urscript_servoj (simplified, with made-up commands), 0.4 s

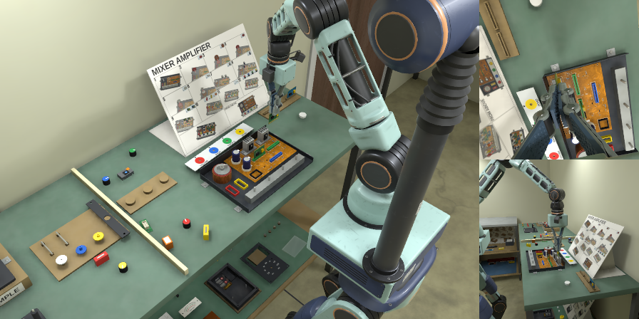R joints -5 34 -33 101 23 51 52, 499 -172 982, 1 -1 -100, -100 0 -1, 0. Torso joints 397. Base. Camera -274 790 1904, 51 -53 -68, -72 -70 1
servoj([-0.0878, 0.5956, -0.5765, 1.7638, 0.3971, 0.8867, 0.9111])
rq_move(254)
set_torso([0.397])
set_base([0.000, 0.000, 0.0000])

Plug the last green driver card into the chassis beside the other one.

servoj([-0.1290, 0.5844, -0.5402, 1.9369, 0.4302, 0.7333, 0.9087])
rq_move(255)
set_base([0.000, 0.000, 0.0001])
